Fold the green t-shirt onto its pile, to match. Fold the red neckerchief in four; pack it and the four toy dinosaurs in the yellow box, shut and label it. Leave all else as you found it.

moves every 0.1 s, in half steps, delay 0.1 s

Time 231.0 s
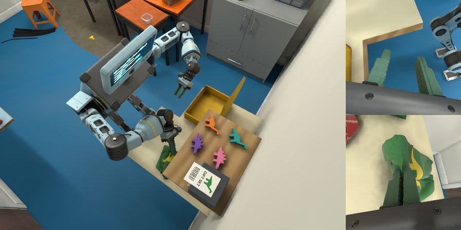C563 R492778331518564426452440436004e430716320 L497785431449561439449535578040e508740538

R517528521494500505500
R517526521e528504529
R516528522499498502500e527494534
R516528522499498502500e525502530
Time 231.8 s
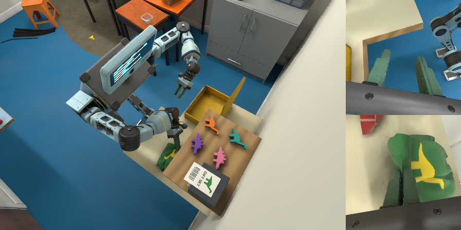C563 R498789339516562423454436438004e441721332 L497785431449561439449535578040e508740538

R504508505
hold
hold
hold
R502500501499500502514
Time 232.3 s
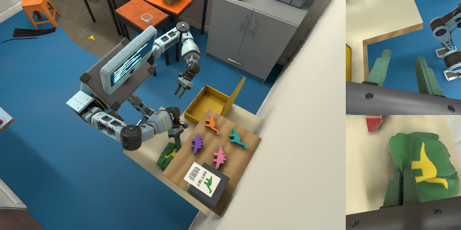C563 R499790340516562423454436438004e442722332 L497785431449561439449535578040e508740539

R500500500499500502503
R500498500
hold
R500498500501500498507
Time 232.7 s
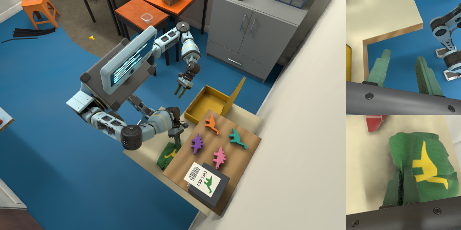C563 R499790340516562423454436439005e442722333 L497785431449561439449535578040e508740539

hold
R500496500500500500515
R502494501
R502494501498500499522
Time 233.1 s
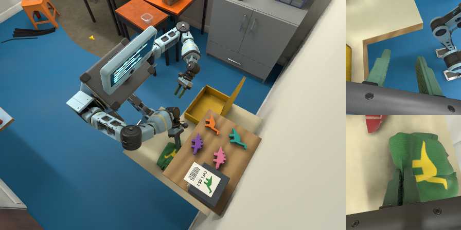C563 R499789340516562423454436438005e442721332 L497785431449561439449535578040e508740539

R500494503
R502492504500500500522
R506490512
R510488520
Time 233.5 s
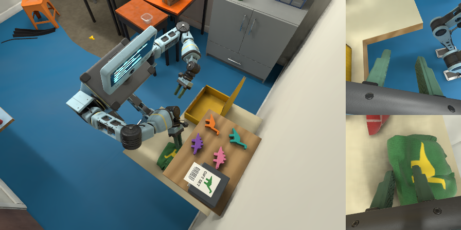C563 R500787342517562423454436439029e443721333 L497785431449561439449535578040e508740539

R512484527
R513482533e515486532
R511484529503496502500e509476527
R508484516506492505505e499472512
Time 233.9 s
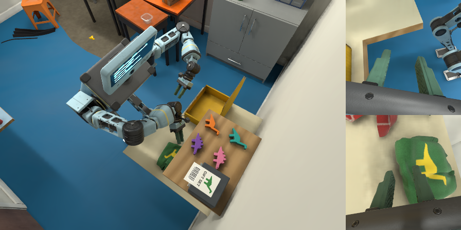C563 R502784348517563424455436438029e445718339 L497785431449561439449535578040e508741539

R504484505511486509500e489474494
R502488504516482512500
R502490504516478515495
R500488503516478515500
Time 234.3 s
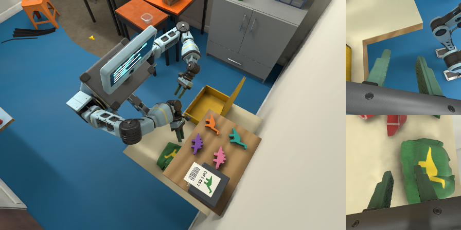C563 R503781349520571433469439427029e441713335 L497785431449561439449535578040e508740538

R500488503517478513500
R499488502517478513500
R499488502517478513500
R499490502517478513497
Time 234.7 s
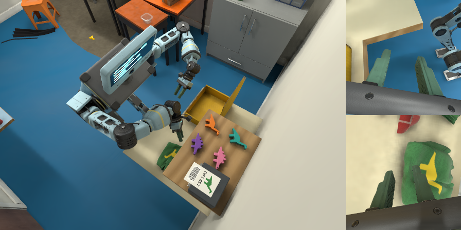C563 R503778350522583448491449415026e436712329 L497785431449561439449535578040e508740539

R499490502516478515507
R497488500516478515500
R497488498517480513500
R497488498517478513500
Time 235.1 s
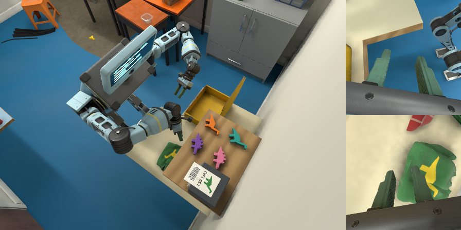C563 R502776350520590461508459409026e432712324 L497785431449561439449535578040e508740539

R496490495516478515500
R495488494517478513497
R495488494519478515500
R495488491516480515500
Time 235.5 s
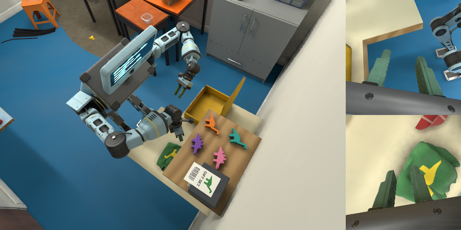C563 R501773348514596478530475408023e429714319 L497785431449561439449535578040e508740539

R493490489516478515500
R490488487517478513500
R489488484517480513500
R491488483516478515497
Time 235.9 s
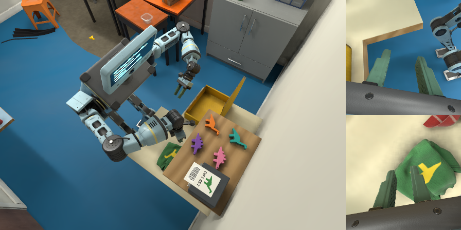C563 R499771346508599491544488411023e426716317 L497785431449561439449535578040e508740539

R491490483515480514500
R493492487511486509500
R495496491506492505500
hold
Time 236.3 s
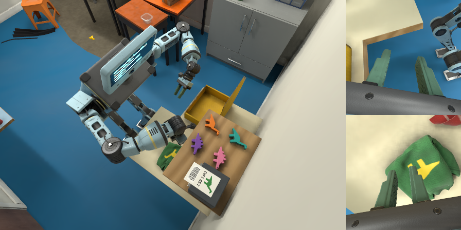C563 R498769343501600500555499416020e426718315 L497785431449561439449535578040e508740539

hold
R498502499500500500500
R489506484500494500500
R477512467500488500505
R465522447500482500500e459506468 L500500500
